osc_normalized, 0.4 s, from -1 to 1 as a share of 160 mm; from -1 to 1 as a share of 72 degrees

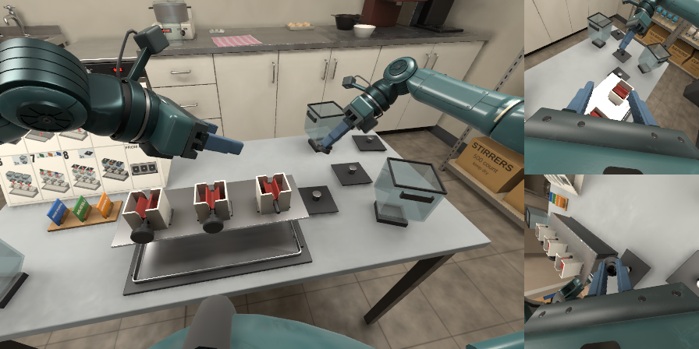R 548 -265 166, -1 68 -73, 60 -58 -55, 16. L 428 -6 286, 42 -69 -59, -85 -52 0, 62. Base. Camera 112 -15 484, 73 -13 -67, -18 -98 0

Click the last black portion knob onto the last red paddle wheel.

[-0.291, 0.609, 0.291, 0.143, 0.160, -0.062, 0.76, 0.001, -0.007, -0.004, -0.001, -0.008, -0.001, -0.13, 0.000, 0.000, 0.000]
